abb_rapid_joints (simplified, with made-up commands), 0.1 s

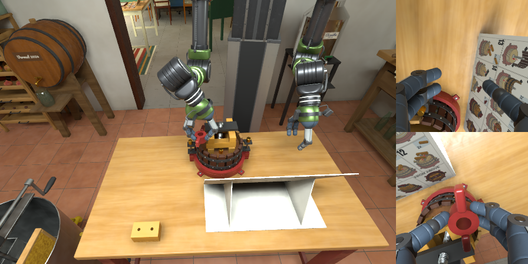R joints -1 6 114 43 -110 113, 479 -142 246, 1 0 -100, -4 -100 0, 30, tips 0 -24 144, 12 19 145, -12 27 147. L joints -10 -20 132 -17 -75 -155, 382 198 203, 0 0 -100, 96 28 0, 56, tips 0 37 145, 12 -36 146, -12 -36 146. Torso joints 716. Base. Camera 959 -18 730, -70 -19 -68, -23 97 -3
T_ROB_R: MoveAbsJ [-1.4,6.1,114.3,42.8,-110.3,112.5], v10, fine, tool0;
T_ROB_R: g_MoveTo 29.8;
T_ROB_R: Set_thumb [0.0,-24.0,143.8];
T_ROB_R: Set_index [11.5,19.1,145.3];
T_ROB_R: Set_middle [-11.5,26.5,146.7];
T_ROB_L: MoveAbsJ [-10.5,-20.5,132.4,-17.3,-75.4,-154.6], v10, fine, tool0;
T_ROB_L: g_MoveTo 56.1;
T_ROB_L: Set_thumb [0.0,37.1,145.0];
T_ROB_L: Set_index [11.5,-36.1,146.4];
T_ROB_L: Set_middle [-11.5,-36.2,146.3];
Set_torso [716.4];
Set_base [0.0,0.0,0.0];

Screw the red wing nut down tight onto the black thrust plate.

T_ROB_R: MoveAbsJ [-6.0,0.0,126.0,43.8,-112.2,119.4], v500, fine, tool0;
T_ROB_R: g_MoveTo 15.3;
T_ROB_R: Set_thumb [0.0,1.0,133.9];
T_ROB_R: Set_index [11.5,4.9,140.1];
T_ROB_R: Set_middle [-11.5,1.0,138.0];
T_ROB_L: MoveAbsJ [-10.5,-20.5,132.4,-17.4,-75.4,-154.6], v10, fine, tool0;
T_ROB_L: g_MoveTo 56.7;
T_ROB_L: Set_thumb [0.0,36.8,145.0];
T_ROB_L: Set_index [11.5,-36.4,146.5];
T_ROB_L: Set_middle [-11.5,-36.5,146.3];
Set_base [0.0,-0.1,0.0];
